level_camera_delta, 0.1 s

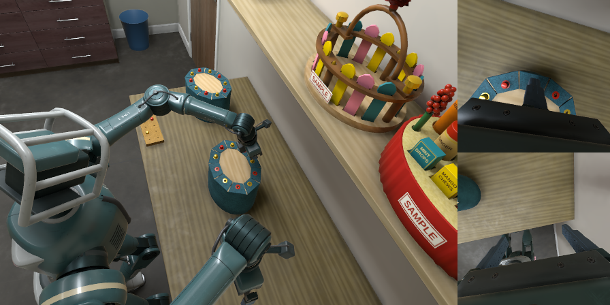R 66 667 182, 0 100 0, 33 0 -94, 110. L 165 886 679, 32 94 12, 34 0 -94, 0. Base. Camera 1080, 6 79 61, 100 -7 0

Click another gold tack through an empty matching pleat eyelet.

L500505500500500500501 B500500500
